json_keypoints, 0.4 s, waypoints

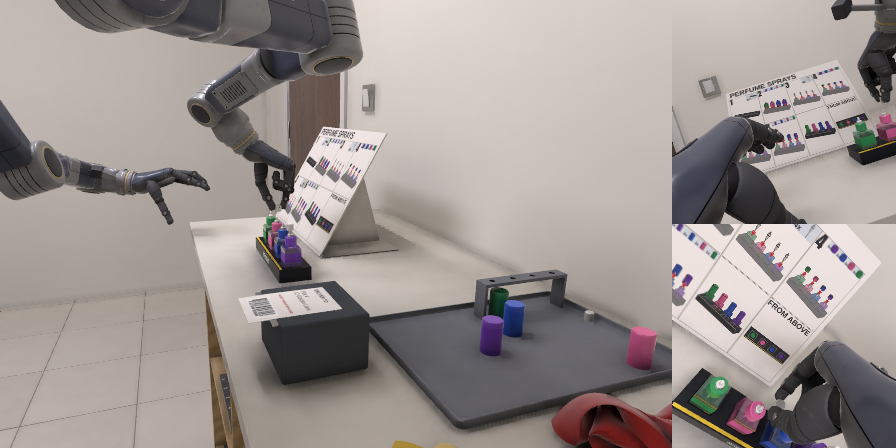R 552 -91 962, 4 -5 -100, 71 -71 6, 1, tips 16 35 124, 16 57 126, 7 45 64, -10 43 57, -22 41 51. L 604 199 929, 16 -73 -66, -57 48 -66, 96, tips 15 12 123, 21 -106 124, 4 -106 125, -13 -107 122, -28 -104 102. Base. Camera -263 -584 1149, 89 39 -24, 41 -91 1
{"right": {"points": [547.3, -85.7, 1081.6, 544.5, -83.9, 961.2, 559.4, -98.9, 962.5], "thumb": [15.8, 35.1, 124.4], "index": [15.8, 57.3, 126.0], "middle": [6.9, 45.1, 63.8], "ring": [-9.7, 42.8, 56.7], "little": [-21.6, 41.5, 51.5]}, "left": {"points": [585.7, 287.2, 1008.3, 571.2, 227.2, 890.2, 637.6, 171.5, 967.3], "thumb": [15.1, 12.0, 123.1], "index": [21.1, -105.7, 124.2], "middle": [4.0, -106.2, 125.3], "ring": [-12.5, -106.9, 121.6], "little": [-28.1, -104.4, 102.2]}, "base": [0.0, 0.0, 0.000]}

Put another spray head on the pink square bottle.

{"right": {"points": [550.6, -81.2, 1077.7, 548.8, -79.3, 957.3, 563.3, -93.5, 958.5], "thumb": [16.8, 40.1, 123.4], "index": [16.8, 52.3, 124.9], "middle": [5.9, 44.2, 65.7], "ring": [-9.7, 41.9, 58.5], "little": [-21.6, 40.5, 53.4]}, "left": {"points": [585.6, 286.9, 1008.4, 571.1, 227.0, 890.2, 637.6, 171.3, 967.2]}, "base": [0.0, 0.1, 0.000]}
